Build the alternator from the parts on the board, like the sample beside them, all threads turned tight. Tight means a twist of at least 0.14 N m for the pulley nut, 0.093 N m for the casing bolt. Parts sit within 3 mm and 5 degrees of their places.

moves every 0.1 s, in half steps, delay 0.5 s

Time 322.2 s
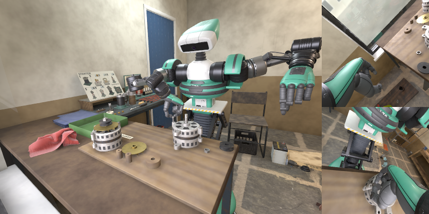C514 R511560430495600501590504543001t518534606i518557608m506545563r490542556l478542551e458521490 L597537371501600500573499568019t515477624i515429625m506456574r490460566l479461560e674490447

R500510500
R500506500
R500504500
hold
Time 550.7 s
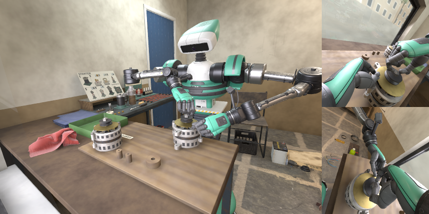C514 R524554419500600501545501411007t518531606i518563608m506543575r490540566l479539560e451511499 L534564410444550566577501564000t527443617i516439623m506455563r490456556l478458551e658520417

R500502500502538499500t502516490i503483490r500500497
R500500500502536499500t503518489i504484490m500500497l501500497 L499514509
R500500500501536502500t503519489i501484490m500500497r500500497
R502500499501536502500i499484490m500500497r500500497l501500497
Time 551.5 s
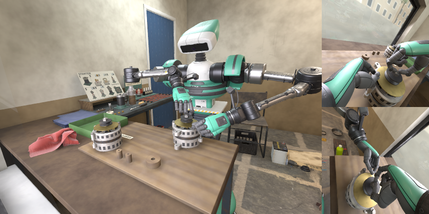C514 R524554419501600501514501401001t516536605i521559607m506543571r490540563l479539557e452509497 L534564410444550566577501564000t527443617i516440623m506455563r490456556l478458551e658520417

R499504498503536501500
R499504498501538502500m500501498l500501499
R500504500500538500500
R501504497502538499500t506519487m500501499r500501499l500501499
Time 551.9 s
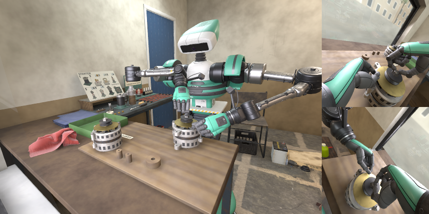C514 R524554419501600500487500401000t516536606i519559607m506543567r491540560l479539554e455507493 L534564410444550566577501564000t527443617i516440623m506455563r490456556l478458551e658520417

R501504497502538499500e525494471
R501504497501538502500
R499504498501538502500r500501499l500501499
R501504497502538499500
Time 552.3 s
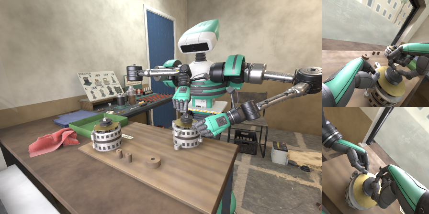C514 R524554420500600500462500408001t515536606i519559607m506544564r490541557l479540552e459506488 L534564410444550566577501564000t527443617i516440623m506455563r490456556l478458551e657520417

R501504497502536499500e527490476
R500504496502522499500
hold
R501502497502502499500t509520487i503484490r500501500
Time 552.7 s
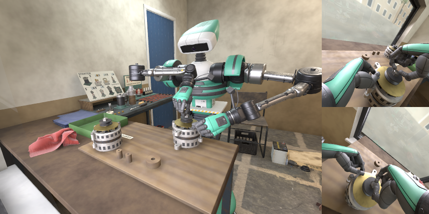C514 R524554420500600500439500421001t514536606i519558607m506545563r490542557l478541552e463505482 L534564410444550566577501564000t527443617i516440623m506455563r490456556l478458551e658520417

hold
L499514509
hold
hold
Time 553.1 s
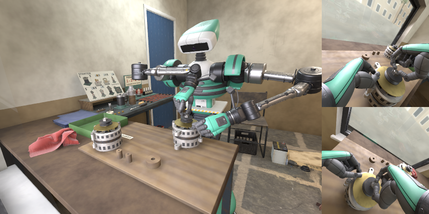C514 R524554420501600500425500434001t514536606i519558607m506545563r490542556l478541551e468504478 L534564410444550566577501564000t527443617i516440623m506455563r490456556l478458551e657520417

R499500498
hold
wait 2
R499500498
Ri503485491
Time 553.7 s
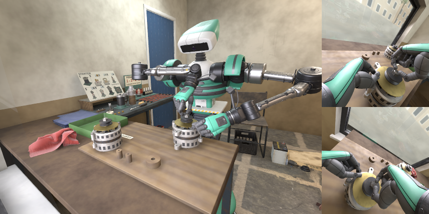C514 R524554420501600500424501435001t515535606i518558607m506545563r490543556l478541551e468504478 L534564410444550566577501564000t527443617i516440623m506455563r490456556l478458551e657520417

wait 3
Rt503511494i501492496
Rt499500500i500499500
Rt500499500i500501500
Rt500498500i500502500
Rt501497500i500503500
Rt500497500i499503500
Rt500491500i499508500m500499504r500498503l500500502
Ri498508500m500499507r500497504l500499503
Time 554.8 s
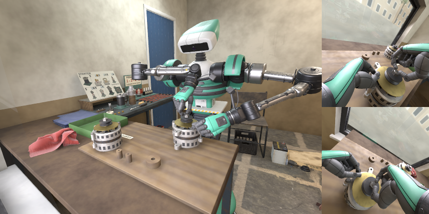C514 R524554420501600500424501435001t516535607i519558607m506545563r490543556l478541551e467504479 L534564410444550566577501564000t527443617i516440623m506455563r490456556l478458551e657520417

Rm500499507r500498506l501498506
Rm500500506
Rt501500500m500500504l500500503
Rr500500502l500500502
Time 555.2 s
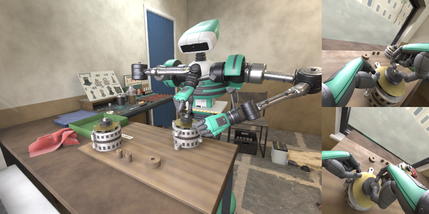C514 R524554420501600500424501435006t516532606i519561607m506545563r490543556l478541551e468504478 L534564410444550566577501564000t527443617i516440623m506455563r490456556l478458551e657520417

Rr500500502l500500502
Rm500500501r500500502
Rr500500502
hold
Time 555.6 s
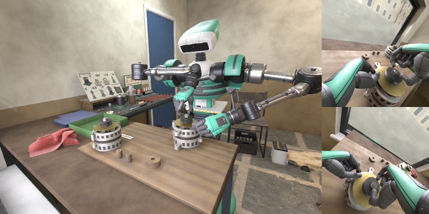C514 R524554420501600500424501435016t516525606i517569607m506543572r490540563l479539557e468504478 L534564410444550566577501564000t527443617i516440623m506455563r490456556l478458551e657520417

R500500500500480500500
R501502497500442500500
R500502496498412501500e445502558
R499502498497400499500
R500500500499398498500
R500500500499398498500e455512565
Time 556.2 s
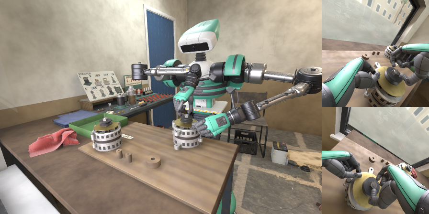C514 R524554420501600500425501434016t517525606i517569607m506543574r490540566l478540559e468504478 L534564410444550566577501564000t527443617i516440623m506455563r490456556l478458551e657520417

R501498497497420499500
R499496496497458497500
L501514508
hold
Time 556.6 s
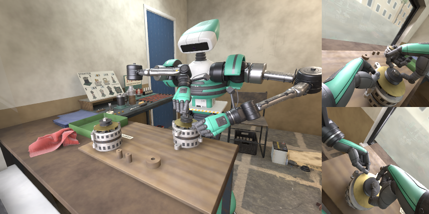C514 R524555419500600501476501403016t517525606i517569607m506543574r490540566l478540559e459505488 L534564410444550566577501564000t527443617i516440623m506455563r490456556l478458551e657519417

hold
R500500500500504500500t500505500i500496500
hold
R501502502501504502500i500496500
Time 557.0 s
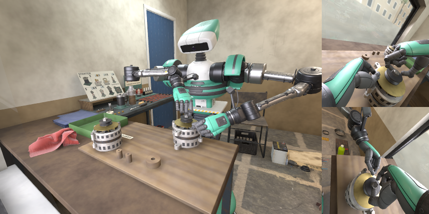C514 R524554419500600501521501402016t517525606i517569607m506543574r490540566l478540559e453507497 L534564410444550566577501564000t527443617i516440623m506455563r490456556l478458551e657520417

Rt500498500i500496501
Rt500497500i500496500
Rt501501499i501497498
Rt501511495i502490494m500500497r500500498l501500498
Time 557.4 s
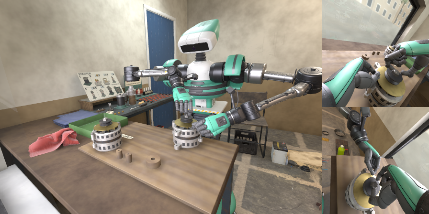C514 R524554419500600501520500402012t517528606i517567607m506543574r490540566l478540559e452507497 L534564410444550566577501564000t527443617i516440623m506455563r490456556l478458551e657520417

Rt502519492i504484490r500500497
Rt502519491i504481489m500500497l501500497
R500500500499502498500t502521490i501480488m500500497r500500497
R497500499500514500500i498481489m500500497r500500497l500500498
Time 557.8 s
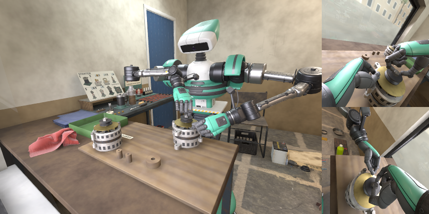C514 R524555419500600501518501402012t517527606i518564608m506543574r490540566l478540559e453507497 L534564410444550566577501564000t527443617i516440623m506455563r490456556l478458551e657520417

R493500498500528500500t507521489m500500497r500500497l500500498
R490500497500528500500i504480488m500500497r500500497l500500498
R487500499500520500500
R487500499498516501500m500500497r500501497l500501498
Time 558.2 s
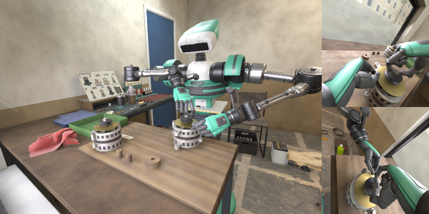C514 R525555419500600501519501402009t515530606i521563608m506543571r490540563l479540556e453507497 L534564410444550566577501564000t527443617i516440623m506455563r490456556l478458551e657520417

R487500499499516503500
R485500500501516502500
R485500500500516500500m500501498r499501499l500501499
R496500500500496500500
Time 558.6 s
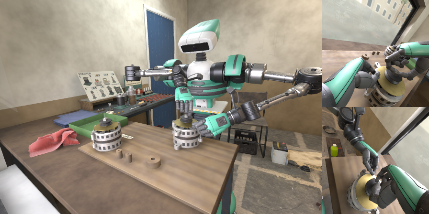C514 R526555419501600501505501400006t519532606i518562608m506544567r491540559l479540554e454507495 L534564410444550566577501564000t527443617i516440623m506455563r490456556l478458551e657520417

hold
Rt502517490r500502499
hold
hold
